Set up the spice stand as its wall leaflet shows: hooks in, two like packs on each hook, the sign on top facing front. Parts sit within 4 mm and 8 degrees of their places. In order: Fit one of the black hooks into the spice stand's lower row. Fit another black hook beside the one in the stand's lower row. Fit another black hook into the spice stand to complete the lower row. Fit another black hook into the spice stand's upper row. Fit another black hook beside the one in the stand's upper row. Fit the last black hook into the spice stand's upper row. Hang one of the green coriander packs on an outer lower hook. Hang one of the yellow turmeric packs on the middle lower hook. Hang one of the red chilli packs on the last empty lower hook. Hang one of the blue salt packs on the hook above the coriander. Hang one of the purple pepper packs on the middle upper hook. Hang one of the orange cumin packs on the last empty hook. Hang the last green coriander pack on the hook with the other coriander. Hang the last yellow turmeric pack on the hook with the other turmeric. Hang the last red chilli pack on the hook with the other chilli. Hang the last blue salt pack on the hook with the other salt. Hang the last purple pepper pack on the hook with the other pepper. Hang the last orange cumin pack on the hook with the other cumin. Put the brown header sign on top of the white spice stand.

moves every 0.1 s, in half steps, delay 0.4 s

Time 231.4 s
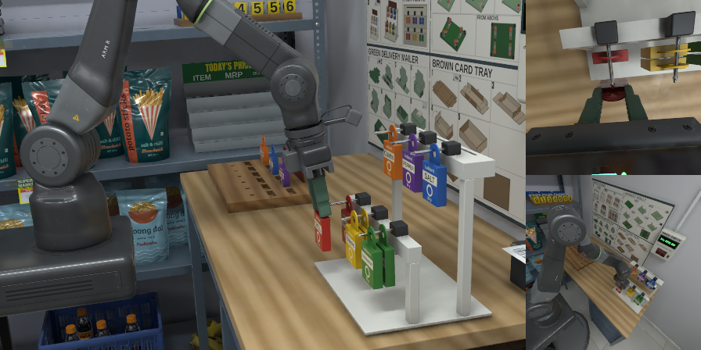C515 R526592522517598503518500402030e455468543

hold
hold
hold
R498498501500500500517
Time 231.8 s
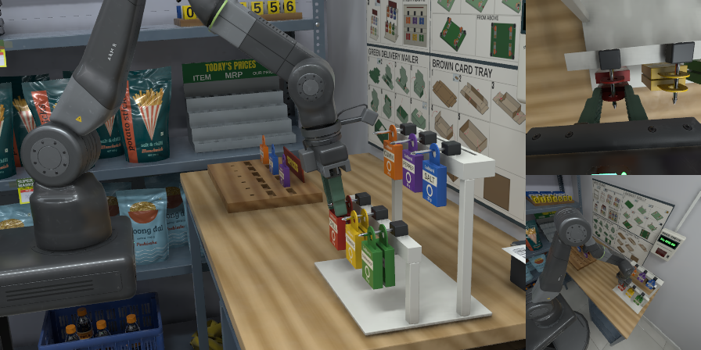C515 R532593524517599503519500402030e459470544

hold
hold
hold
hold
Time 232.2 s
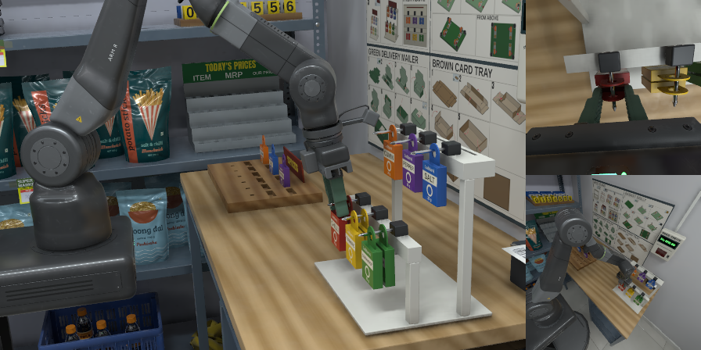C515 R532593524517598503519500402030e460471544

hold
R496478500
R494458501
R491452504
R492458510
R490458535
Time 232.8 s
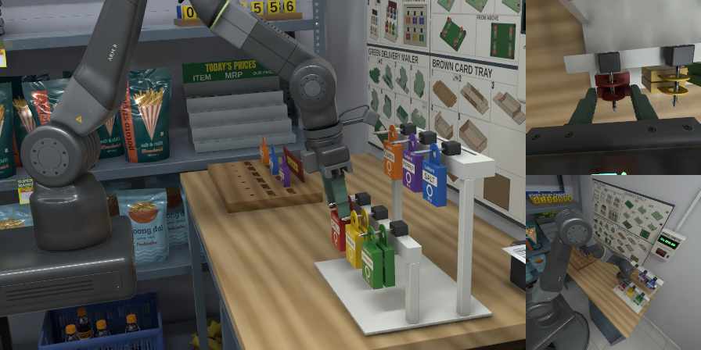C515 R532593524517599503519500402047e460471544

R485456562
R480462586
R480472600
R481480606
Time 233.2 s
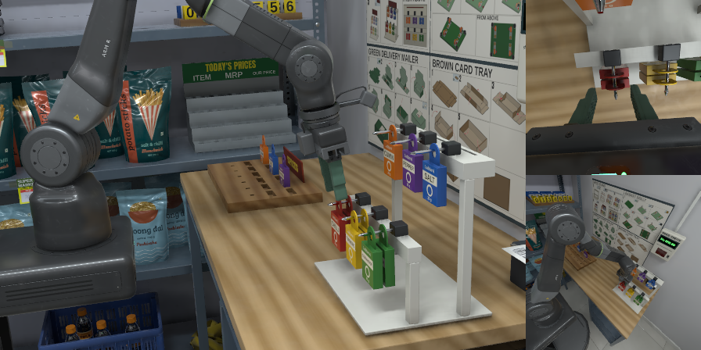C515 R531584524517598503519500402047e453467545

R480486609
R481490608
R481492608
R481496608
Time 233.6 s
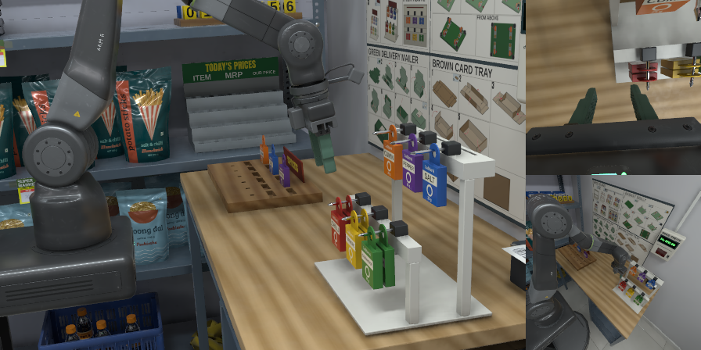C515 R528576542517598503519500402047e445463552

R481498608
R481500608
R481500608
R481502608
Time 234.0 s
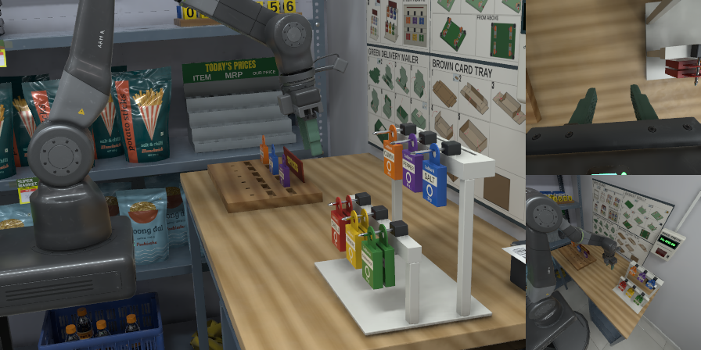C515 R524574565517599503519499402047e440462559

R483504607
R483506607
R483508607502498499500
R482508605
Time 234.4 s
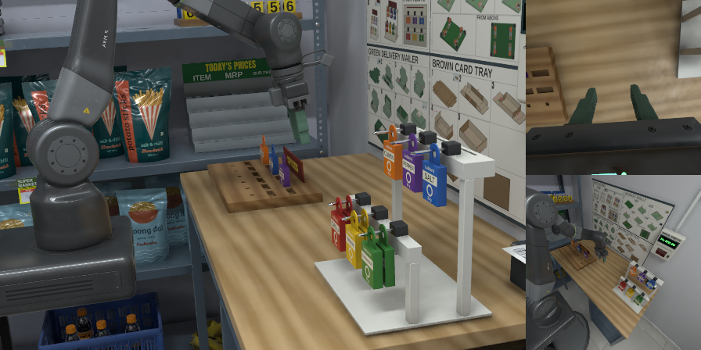C515 R520574589517598503519499402047e438462567

R482508605
R482510605
R482512605
R482514605
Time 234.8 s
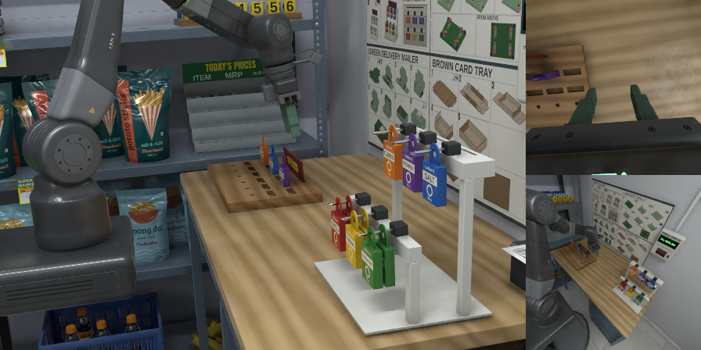C515 R517575613517598503519499402047e439465577

R482514605
R484516604
R484518604
R483522602
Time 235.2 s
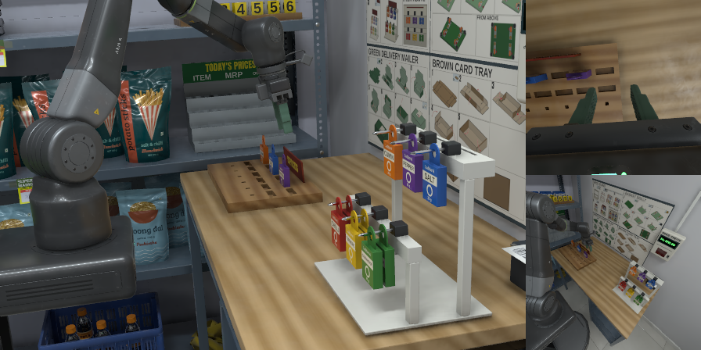C515 R513578637517598503519500402047e440470589

R483526602
R483532598
R485536591
R488536565
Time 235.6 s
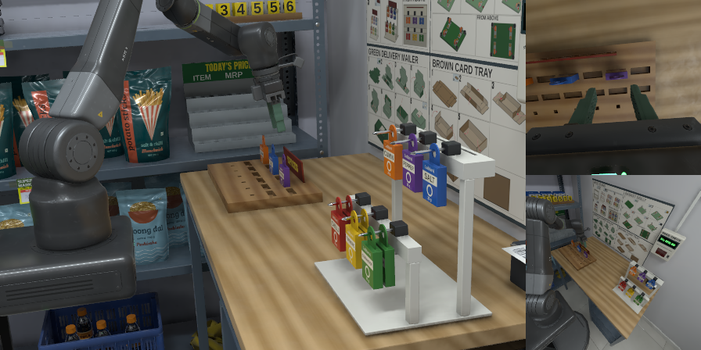C515 R510582661517598503519500402047e442478603

R493534536
R498520514
hold
hold
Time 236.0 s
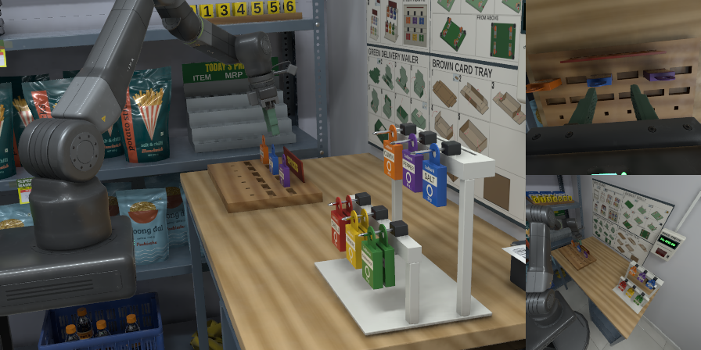C515 R506589683517598503519500402047e443489618

hold
hold
hold
R497498495
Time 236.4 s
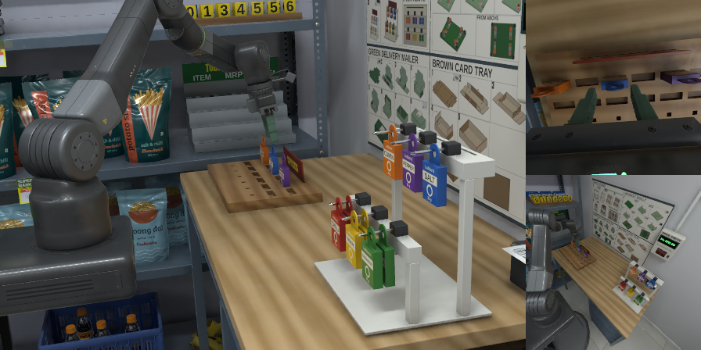C515 R506594688517598503519500402047e443494622

R499496494
hold
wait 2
R497510499500498500500
R499524498
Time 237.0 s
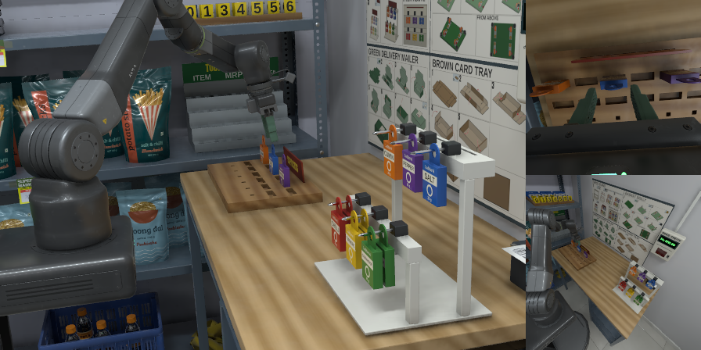C515 R506594688517598504520500402047e443494622

R499536498
R499538498
R498532496
R498524496
hold
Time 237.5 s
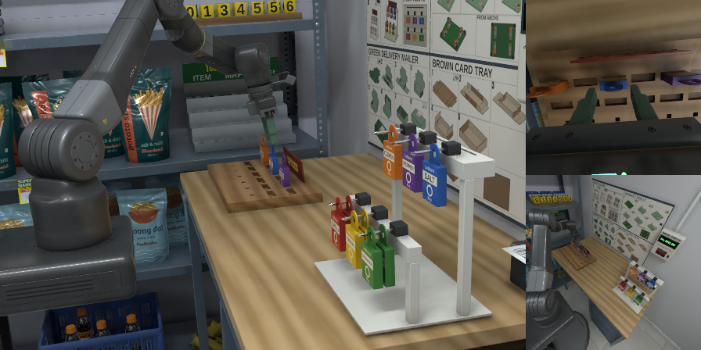C515 R506597688517598504520500402047e444495623

hold
hold
R497498499500500500460
R497498499500500500460
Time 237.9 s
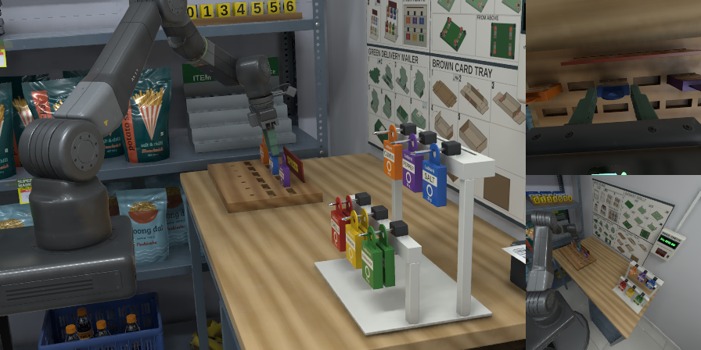C515 R506604688517598503520500402047e445498625

R499498498500500500460
hold
hold
R498498496500500500468
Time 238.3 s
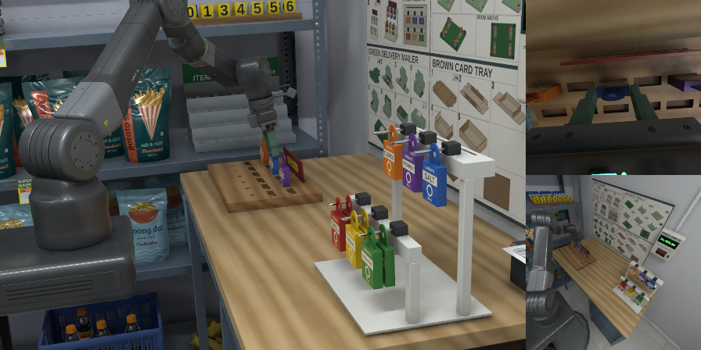C515 R506604688517598503520500402047e445498625

hold
hold
hold
hold
